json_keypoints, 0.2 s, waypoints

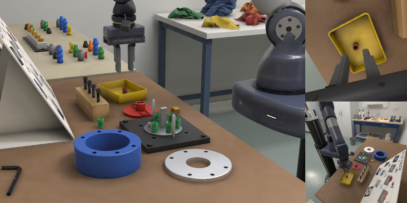R 394 -301 952, 0 -1 -100, 99 -13 0, 28. Base. Camera 1043 947 1329, -48 -81 -33, -86 51 0
{"arm": {"points": [393.9, -300.8, 1071.6, 370.1, -298.3, 951.6, 417.4, -304.6, 951.6]}, "base": [0.0, 0.0, 0.000]}

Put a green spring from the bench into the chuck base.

{"arm": {"points": [417.2, -275.3, 1090.4, 393.0, -272.6, 970.5, 440.3, -278.8, 970.3]}, "base": [0.0, -0.1, 0.000]}
